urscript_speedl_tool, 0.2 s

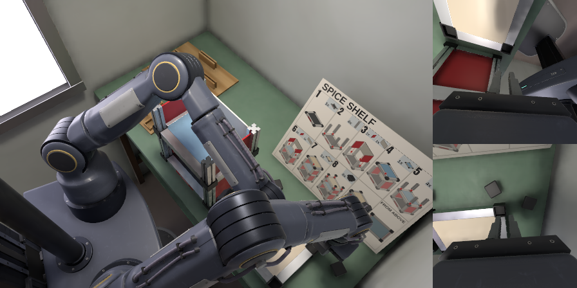R 273 885 241, 0 100 0, 64 0 -77, 16. L 12 838 328, -38 88 28, -60 0 -80, 16. Base. Camera 1746, 0 85 53, 100 0 0

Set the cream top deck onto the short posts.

speedl(in_tool([0.014, 0.010, 0.022, 0.01, -0.01, -0.04]), a=5) # right
rq_move(217) # right
speedl(in_tool([0.059, 0.046, 0.119, 0.31, -0.12, 0.55]), a=5) # left
rq_move(217) # left
set_base([0.000, 0.000, 0.00])
